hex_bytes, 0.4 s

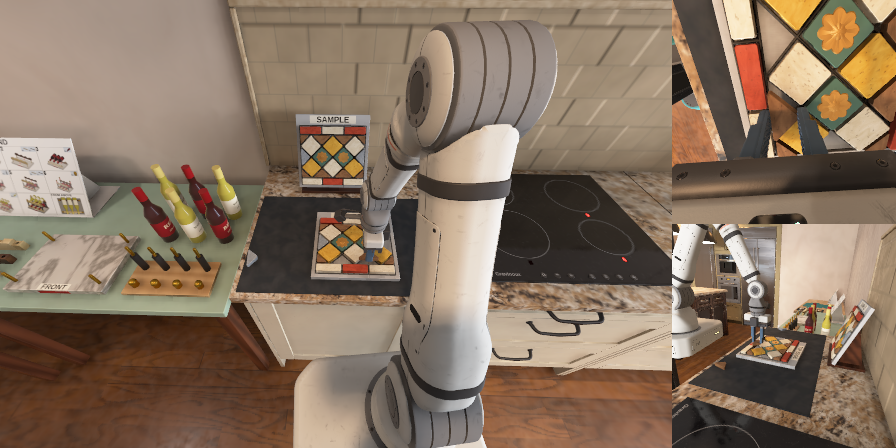R 95 631 449, 0 100 0, 3 0 100, 28. Base. Camera 1603, 0 75 66, 100 0 0

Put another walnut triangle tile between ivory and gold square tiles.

800800896800800800FFB800800800
